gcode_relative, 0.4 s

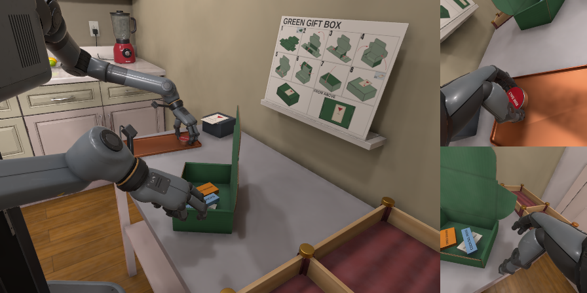R 486 -121 136, 9 40 -91, 98 -21 0, 84, tips 17 -4 124, 28 97 124, 6 97 125, -13 40 67. L 432 481 21, 0 0 -100, -85 52 0, 51, tips 17 -11 123, 26 -79 125, 6 -79 125, -13 -40 61. Base. Camera 559 -601 529, 2 89 -45, 100 0 4

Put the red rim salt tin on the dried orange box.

T1 G91 G1 X0.0 Y0.0 Z0.0 A0.0 B0.0 C0.0 S83.9
T2 G91 G1 X3.3 Y-32.1 Z46.0 A0.0 B-0.1 C1.0 S35.9
T2 M100 (middle) 0.0 -0.9 -0.5
T2 M100 (ring) 0.0 -1.0 -1.9
